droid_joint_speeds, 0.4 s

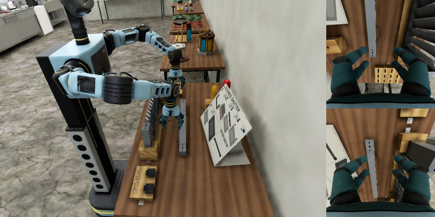R joints 101 33 -122 100 -83 60 63, 459 -126 219, -1 4 -100, -100 1 1, 56, tips 19 -36 131, 19 36 131, -19 36 131, -19 -36 131. L joints 88 56 -106 101 85 -73 46, 471 262 222, -1 0 -100, -100 -1 1, 57, tips 18 36 131, 19 -37 131, -19 -36 131, -19 36 131. Torso joints 801. Base. Camera 528 -900 892, -11 80 -59, 99 8 -8

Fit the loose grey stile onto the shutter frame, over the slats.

[-0.57, -0.62, 0.00, -0.96, -0.04, -0.15, -0.17, 0.49, 0.000, 0.000, 0.000, 0.000, 0.000, 0.000, 0.000, 0.000, 0.000, 0.000, 0.000, 0.000, -0.39, -0.37, -0.11, -0.79, 0.05, 0.46, -0.37, 0.49, 0.000, 0.000, 0.000, 0.000, 0.000, 0.000, 0.000, 0.000, 0.000, 0.000, 0.000, 0.000, -0.002, 0.000, 0.000, 0.000]
